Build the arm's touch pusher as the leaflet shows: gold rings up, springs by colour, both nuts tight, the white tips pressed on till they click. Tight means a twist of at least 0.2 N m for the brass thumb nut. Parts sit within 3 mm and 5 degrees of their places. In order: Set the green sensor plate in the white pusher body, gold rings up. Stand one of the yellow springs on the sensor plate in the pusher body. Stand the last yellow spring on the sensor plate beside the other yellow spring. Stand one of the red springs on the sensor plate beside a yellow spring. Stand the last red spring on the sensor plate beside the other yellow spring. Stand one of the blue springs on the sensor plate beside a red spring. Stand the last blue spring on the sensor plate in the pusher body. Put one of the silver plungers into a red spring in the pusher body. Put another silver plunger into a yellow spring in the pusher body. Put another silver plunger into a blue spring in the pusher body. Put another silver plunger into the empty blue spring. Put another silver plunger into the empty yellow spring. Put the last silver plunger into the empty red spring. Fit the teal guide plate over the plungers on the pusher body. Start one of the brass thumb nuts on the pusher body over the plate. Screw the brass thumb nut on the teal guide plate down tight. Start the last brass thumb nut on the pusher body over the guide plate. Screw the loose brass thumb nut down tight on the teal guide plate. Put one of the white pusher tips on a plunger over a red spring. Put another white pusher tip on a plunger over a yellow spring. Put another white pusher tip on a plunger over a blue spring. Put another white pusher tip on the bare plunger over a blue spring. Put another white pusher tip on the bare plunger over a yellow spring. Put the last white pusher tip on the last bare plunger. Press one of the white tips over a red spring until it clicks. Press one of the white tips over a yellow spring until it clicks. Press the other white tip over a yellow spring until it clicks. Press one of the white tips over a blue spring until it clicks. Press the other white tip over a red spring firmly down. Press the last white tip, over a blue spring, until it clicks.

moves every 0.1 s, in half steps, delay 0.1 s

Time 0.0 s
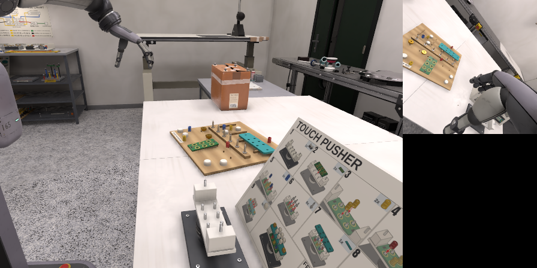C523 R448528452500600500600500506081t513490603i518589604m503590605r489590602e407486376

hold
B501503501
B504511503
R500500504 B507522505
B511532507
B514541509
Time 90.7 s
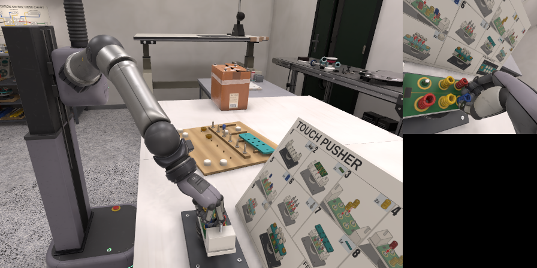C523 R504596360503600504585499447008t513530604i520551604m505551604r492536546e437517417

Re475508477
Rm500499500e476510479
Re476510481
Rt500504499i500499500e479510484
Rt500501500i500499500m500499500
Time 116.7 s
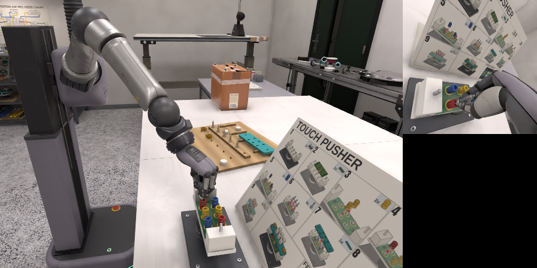C523 R501588375500600500585500447000t512531604i513547606m505537558r492535551e432502422

R499476503
R499480503
hold
hold
hold
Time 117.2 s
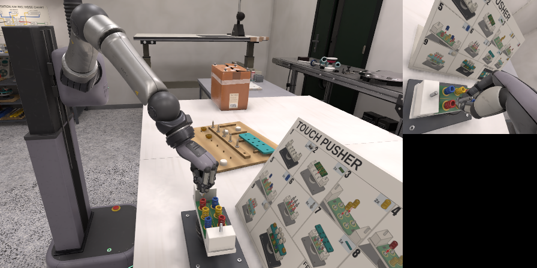C523 R501585375500600500585500447000t512530604i513546606m505537558r492535551e431500423

R498508501
R497520499
R497528499
R500526500
R501518502
hold
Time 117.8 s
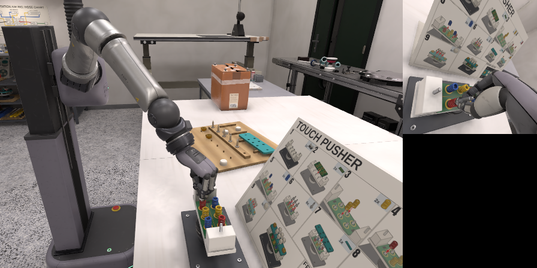C523 R501590375500600500585500447000t512530604i514546606m505537558r492535551e432503422

hold
R498500501
hold
Rt501504499i500497499
Rt500501500i500499500
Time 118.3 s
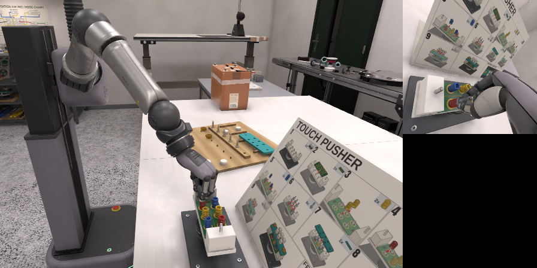C523 R501590375500600500585500447000t512529605i513547606m505537558r492535551e432503421

Rt500499500i500501500
Rt500498500i500502500
Rt500496500i500503500
Rt500496500i499505500
Rt500495500i499510499m500500502r500499502
Rt500497500i499507500r500499503
Rm500500502r500499504
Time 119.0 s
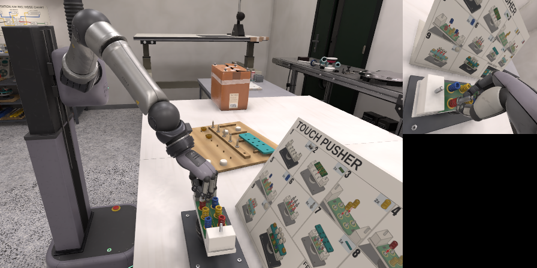C523 R501591375500600500585500447009t512524605i513554605m505537559r492534552e432503421

Rm500500502
Ri500499500m500500502
Rm500500502
R501496502
R501482502m500500501
R500468506
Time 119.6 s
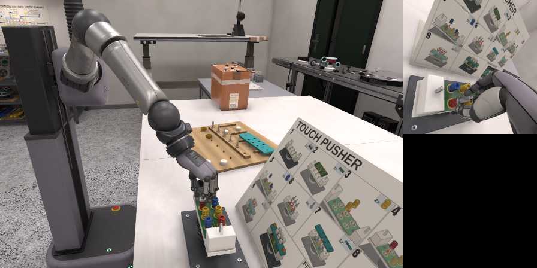C523 R501590375500600500585500447011t512523605i513556606m505536562r492534555e432502422

R505452526
R514450550
R526466584
R534490609500498500500
R539508622
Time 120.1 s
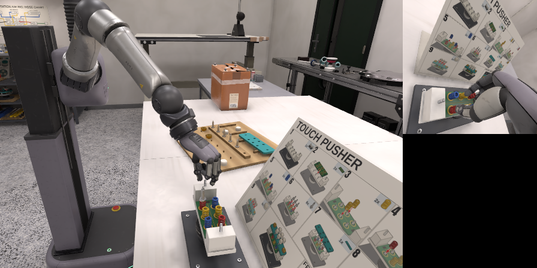C523 R504582385500600500585500447011t512523605i513556606m505536562r492534555e434494432

R540514626
R538514626500498500500
R539514628
R539514628502496499500
R539514628
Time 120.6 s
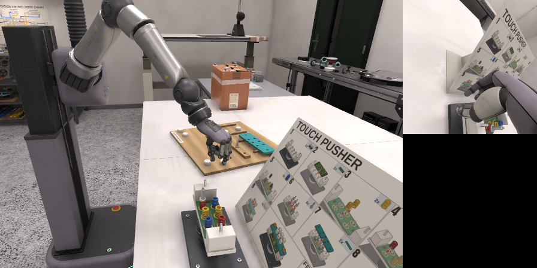C523 R513585413500600499586499448011t512523605i513556606m505536562r492534555e445491453

R538514626
R538514626500498500500
R538514626
R538514626500498500500
R538512626
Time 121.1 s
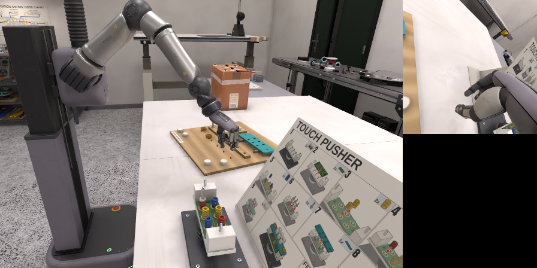C523 R522589441500600500587500450011t512523605i513556606m505536562r492534555e451496476

R538512626500498500500
R539512628500498500500
R538514626
R537514623500496500500
R534514613
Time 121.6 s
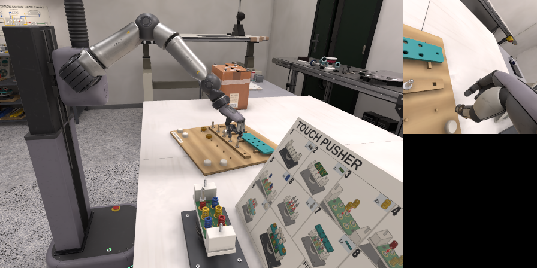C523 R531592469500600500587500451011t512523605i513556606m505536562r492534555e451506498

R524522587e501542540
R515530554e507534519
R507524527e506518504
R501512510
hold
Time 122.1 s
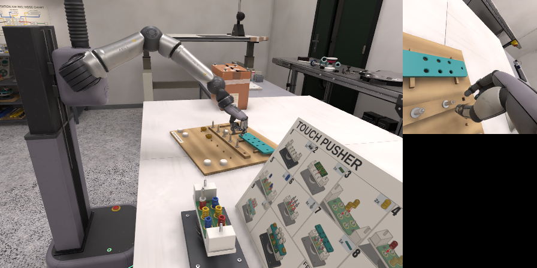C523 R536597484500600500588500452011t512523605i513556606m505536562r492534555e452513504

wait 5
R497498499
hold
hold
hold
R498520501
R499544503
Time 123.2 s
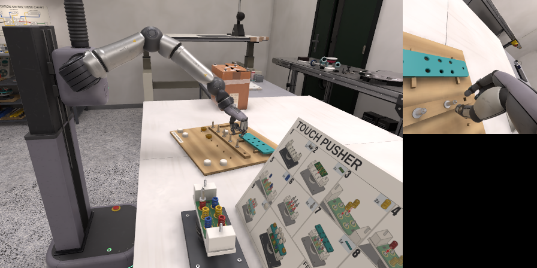C523 R536598484500600500588500452011t512523605i513556606m505536562r492534555e452514504

R501556502502500499500
R501550502
R498532501
hold
hold
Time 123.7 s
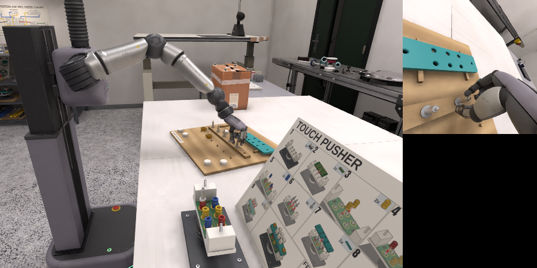C523 R536608484500600501588500452011t512523605i513556606m505536562r492534555e455520504

hold
Rt500505500i500494500
Rt500506500i500493500
Rt500506500i501493500
Rt500505500i501492500
Rt500505500i501493499
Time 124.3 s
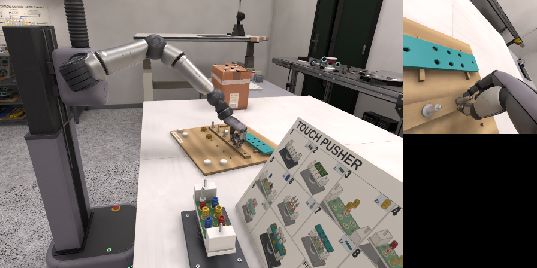C523 R536608484500600501588500452002t512528605i513549606m505536562r492534555e455520504

Rt500506499i500496499
Rt501505498i501494498
Rt501505498m500500498r500501498
R500496500m500500497r500500498
R498482501r500500497
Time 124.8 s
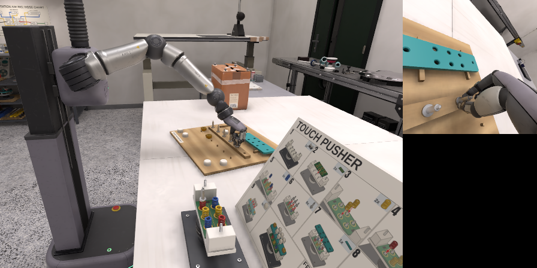C523 R536608484500600501588500452000t513530605i513546606m505536561r492534554e455520504

R497466497m500500498r500500498
R492444484
R486434460
R477438430
R470454403500502500500
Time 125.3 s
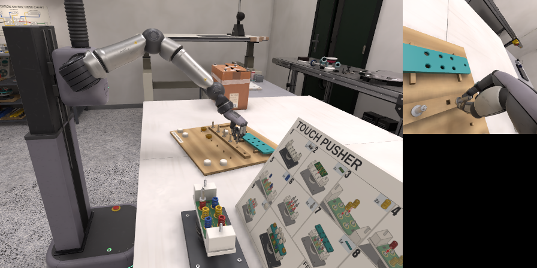C523 R535598480500600501588500452000t513530605i514546606m506536559r492534552e453510500

R464466387
R463470384
R463470384498502501500
R462470382
R462470382
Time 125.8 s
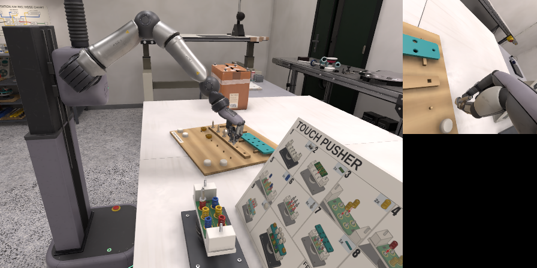C523 R527591455500600500587500451000t513530605i514546606m506536559r492534552e452498481

R463470384500502500500
R463470384
R463468384500502500500
R463468384
R463470384498502501500
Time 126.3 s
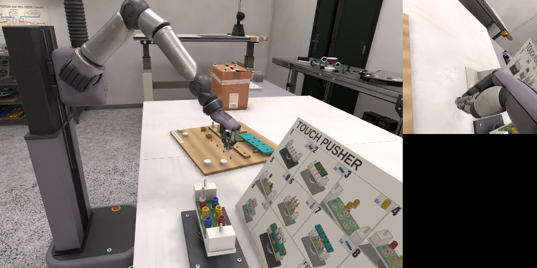C523 R520584428500600501587500450000t513530605i514546606m506536559r492534552e446491459

R463470384
R465470383500504500500
R462470382
R462470382
R463470384
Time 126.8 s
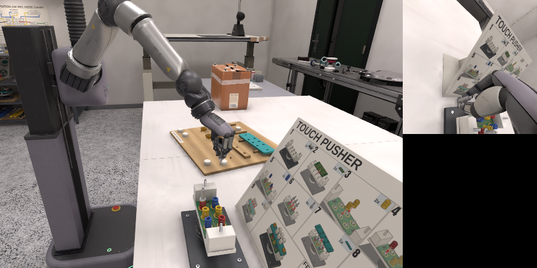C523 R512578401500600501586500448000t513530605i514546606m506536559r492534552e437491439

R463470384498502501500
R463474384
R466484387
R471518406
R477550430500502500500
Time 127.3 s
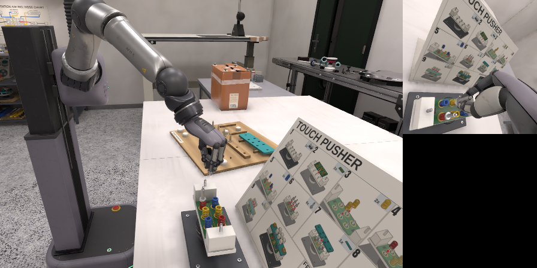C523 R504573374500600500585500448000t513530605i514546606m506536559r492534552e429498423

R487564462
R495558485
R499536498
hold
R499502503
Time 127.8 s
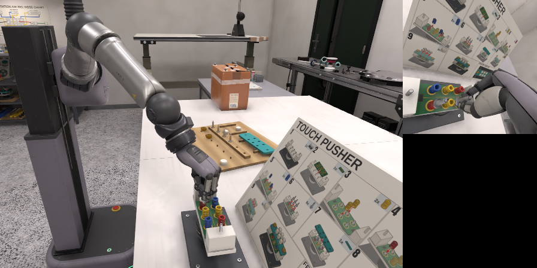C523 R502585367500600501585500447000t513530605i514546606m506536559r492534552e430505418

hold
hold
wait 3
R501498504
hold
hold
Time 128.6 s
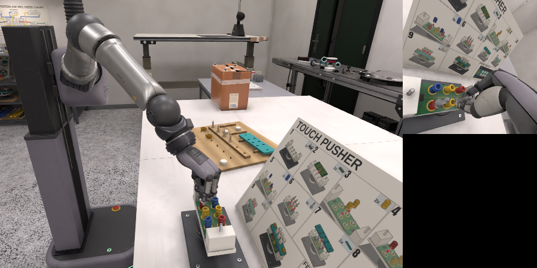C523 R502585367500600500585500447000t513530605i514546606m506536559r492534552e430505418

hold
hold
R500508500
R501516497
R501524497
R500522500
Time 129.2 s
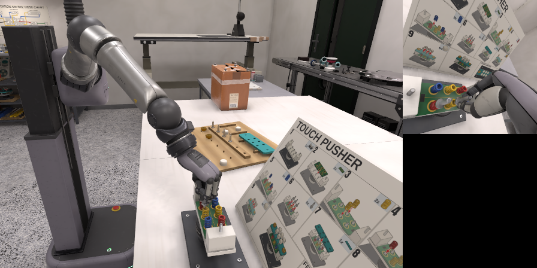C523 R503588367500600501585500447000t513530605i514546606m506536559r492534552e430507417

R499514503
R499506503
hold
hold
hold
hold
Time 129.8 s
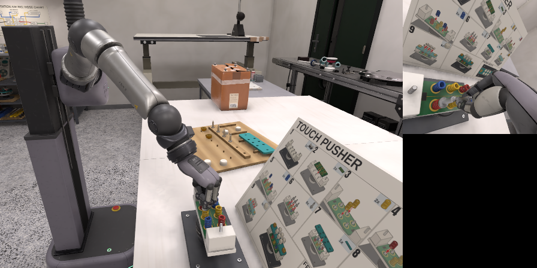C523 R503590367500600500585500447000t513530605i514546606m506536559r492534552e431508417

hold
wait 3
R499500503e487508488
Re477514478
Re475516477
Re475518477
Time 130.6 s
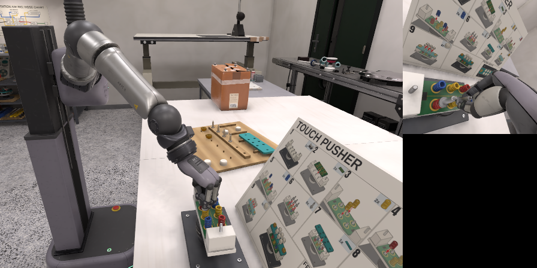C523 R503590367500600500585500447000t513530605i514546606m506536559r492534552e428510414

Re475520477
R501500502e472524476
Re472528474
Rt500503499i500496499m500500499e472530476
Rt500501500i500499500
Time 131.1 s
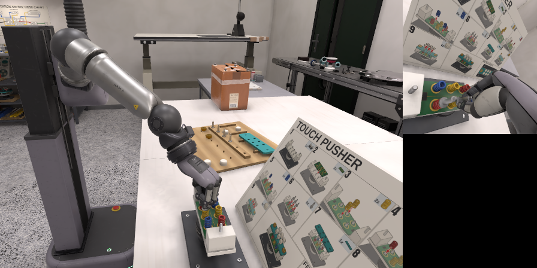C523 R503590367500600501585500447000t513529605i513546606m506537558r492534552e422515409

Rt500499500i500501500m500500501
Rt500498500i500502500m500500501
Rt500497500i500504500
Rt500496500i499506500
Rt500494500i499508500m500500502r500500502
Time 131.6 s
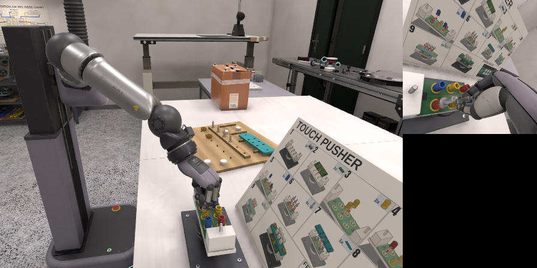C523 R503590367500600501585500447005t512526605i513550606m506537559r492534552e421516408

Rt500497499i499506499r500500503
hold
Rm500500502r500500502
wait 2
R499494503t500500501
R498480501i500499500
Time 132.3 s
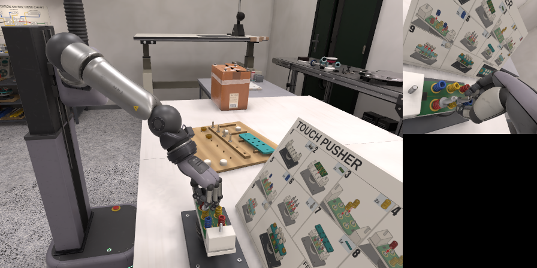C523 R503590367500600500585500447010t512523604i512556605m506536562r492534555e421516408

R500464506
R505448526
R510444552
R517458583
R524478608500498500500
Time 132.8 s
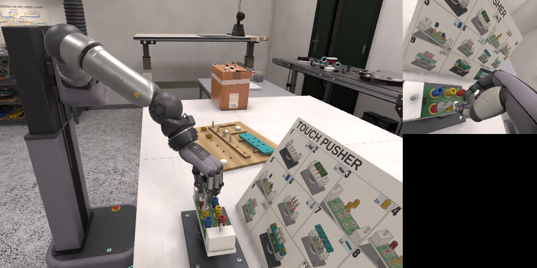C523 R504581372500600500585500447010t512523605i513555605m506536562r492534555e421506413

R526494622500498500500
R526498627
R526500629500498500500
R525500629
R526502629
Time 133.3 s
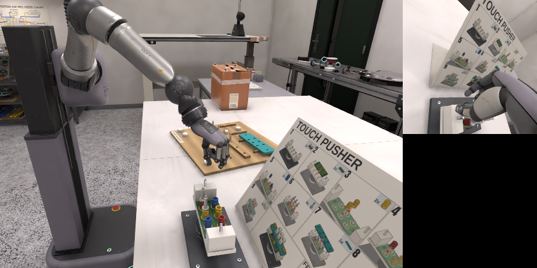C523 R510580399500600500585500448010t512523605i513555605m506536562r492534555e432492433

R526504629502498499500
R526506627
R526508627500496500500
R525510625
R526512627
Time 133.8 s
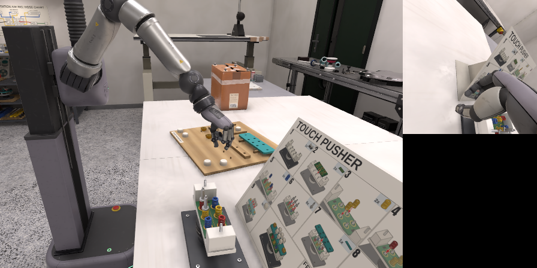C523 R516581428500600500586500449010t512523605i513555605m506536562r492534555e442488458

R526514627e523510589
R525516625502498499500e519514583
R525518625e516520581
R525522625e515526579
R525524625500498500500
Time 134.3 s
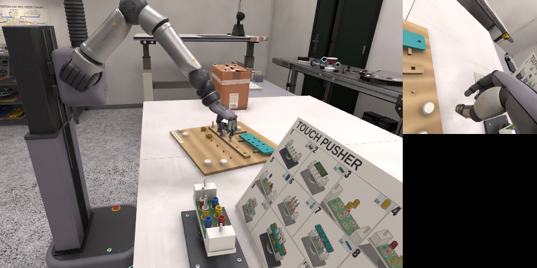C523 R522585456500600500587500450010t512523605i513555605m506536562r492534555e447491479

R525524625
R524524623500498500500
R524524623500498500500
R522524617
R520526605500498500500
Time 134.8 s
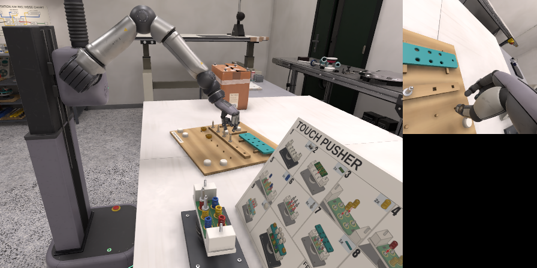C523 R527591483500600500587500451010t512523605i513555605m506536562r492534555e449500493

R513532578
R507534549
R502524523
R501510508
hold
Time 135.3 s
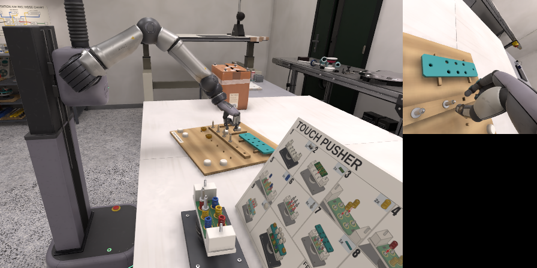C523 R530597497500600500588500452010t512523605i513555605m506536562r492534555e451506499

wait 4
R497496499
hold
hold
hold
R499522503
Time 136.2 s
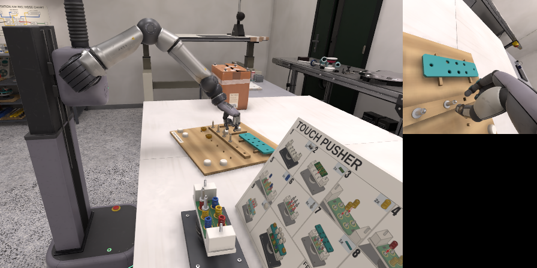C523 R530597497500600500588500452010t512523605i513555605m506536562r492534555e451506499

R499544504500498500500
R499556504
R501550502
R498532501
R498514501
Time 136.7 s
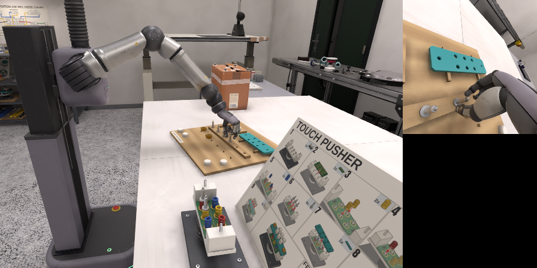C523 R530607497500600500588500453010t512523605i513555605m506536562r492534555e453513502

hold
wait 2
Rt500506500i500496500
hold
Rt500506500i500495500
Rt500506500i500495500
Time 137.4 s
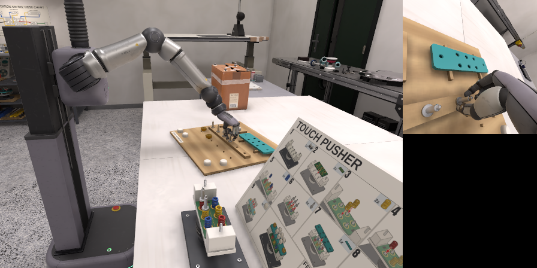C523 R530608497500600500588500453004t512528605i513552605m506536562r492534555e453514502

Rt500506500i500495500
Rt500506500i501495500
Rt500503499i500497499
Rt501506498i501495498m500500498r500500499
R498490501m500500497r500500497
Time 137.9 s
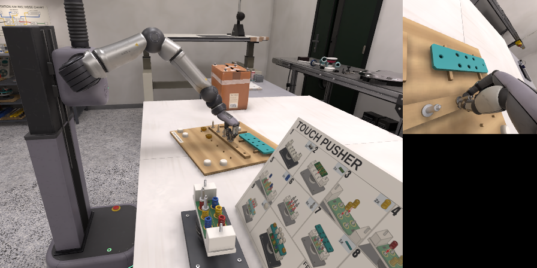C523 R530608497500600500588500453000t512531605i513549606m506536562r492534555e453514502

R498476501
R499454492m500500497
R500436475
R500432445500502500500t500505498r500501499e493444451
R499444413e498450439
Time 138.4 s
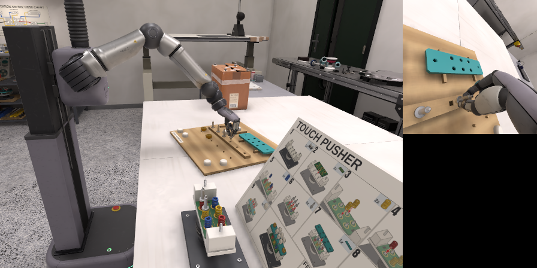C523 R530600494500600500588500453000t513532605i513549606m506537558r492534552e452506498

R500458392e502458429
R500464381e503466425
R500464379500502500500e501468419
R500464379e499472413
R498466380e496476410
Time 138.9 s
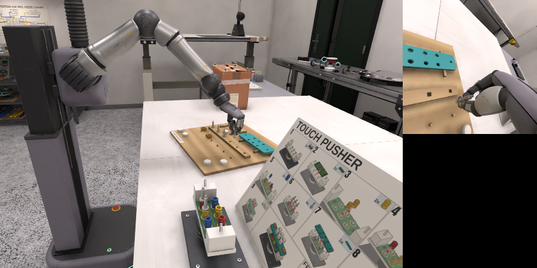C523 R531590470500600500587500452000t512532605i513549605m506537558r492535551e452498480

R498466380500502500500e493482407
R496466381e487486405
R491468380e482488402
R485470380e476492402
R481470380497502499500e472496404
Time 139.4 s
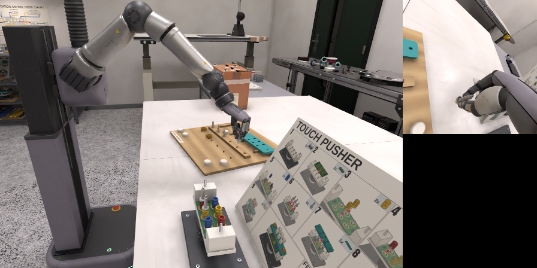C523 R530583442500600501587500451000t512532605i513549605m506537558r492535551e449494458

R479472380e467500406
R475472382e462506405
R471476383500502500500e459510408
R467478382
R461478384500502500500t502505499r500500499
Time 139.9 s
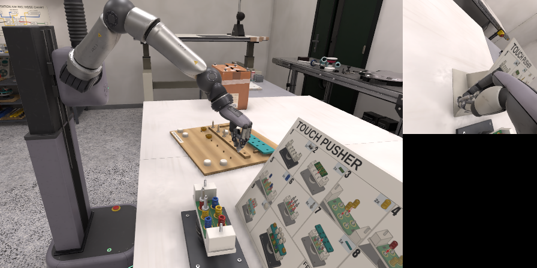C523 R526578415500600500586500450000t512532605i513549605m506537558r492535551e441496437

R457480386
R454482387500502500500
R454482387
R451484386498502501500
R449484386498502501500
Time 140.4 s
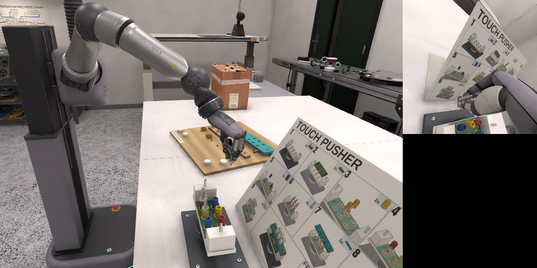C523 R516574389500600501586500449000t513532605i513549605m506537558r492535551e429502420

R450488388
R450492388500502500500e473544459
R455514402e490542472
R465544425e506542481
R477564453498502501500e509544484
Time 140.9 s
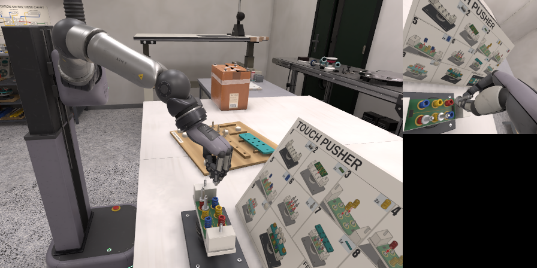C523 R506574364500600501585500448000t513532605i513549605m506537558r492535551e424511412

R489566476
R495548493
R498526501t500505498
hold
hold
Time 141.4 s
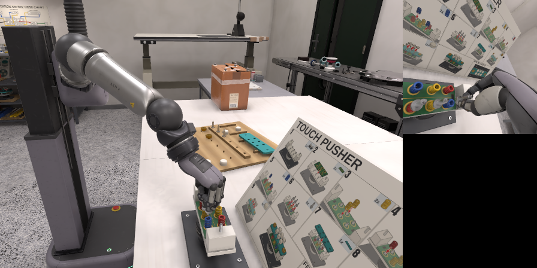C523 R504585359500600500585500447000t513532605i513549605m506537558r492535551e425516410

hold
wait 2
R499498504
R500498506
hold
hold
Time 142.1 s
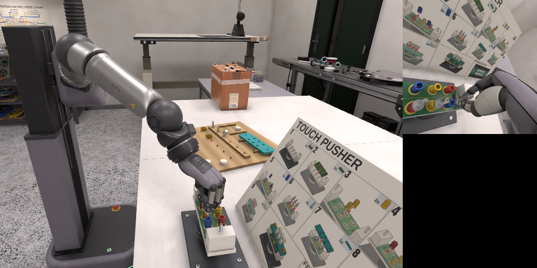C523 R504585360500600500585500447000t513532605i513549605m506537558r492535551e425516410

hold
R498506501
R498514501
R498522501
R499522503
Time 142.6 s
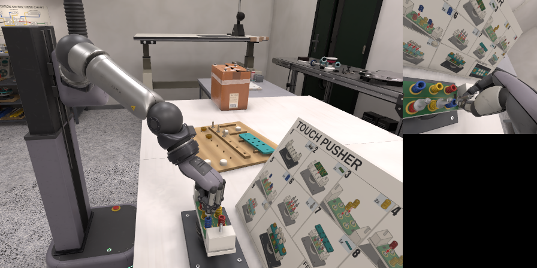C523 R504587359500600500585500447000t513532605i513549605m506537558r492535551e426517410

R499514503
hold
hold
hold
hold
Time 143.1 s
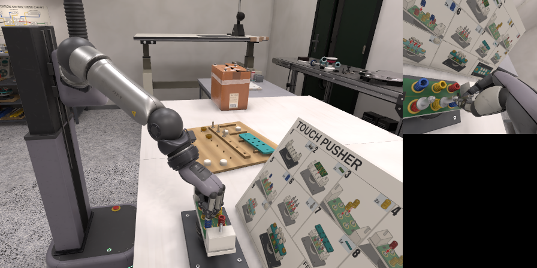C523 R504589360500600500585500447000t513532605i513549605m506537558r492535551e426518410

Re490514489
hold
Re481526481
Rt500503499i500497499
R501498502t500501500i500499500
